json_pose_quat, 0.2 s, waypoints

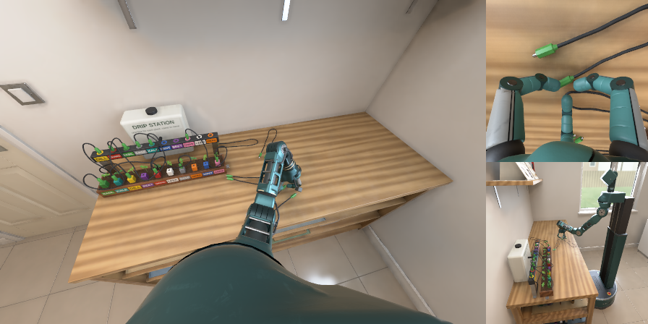R 459 -311 25, 0 0 -100, 49 87 0, 24, tips 0 -20 136, 18 10 136, -17 10 137. Base. Camera 105 -19 708, 62 -15 -77, -24 -97 0
{"arm": {"position": [0.459, -0.311, 0.025], "rotation": [0.001, 0.254, 0.967, 0.001], "gripper": 0.024, "thumb": [0.000, -0.020, 0.136], "index": [0.018, 0.010, 0.136], "middle": [-0.017, 0.010, 0.137]}, "base": [0.000, 0.000, 0.000]}

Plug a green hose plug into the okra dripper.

{"arm": {"position": [0.450, -0.303, 0.008], "rotation": [0.001, 0.247, 0.969, 0.001], "thumb": [0.000, -0.020, 0.137], "index": [0.018, 0.010, 0.137], "middle": [-0.018, 0.010, 0.137]}}
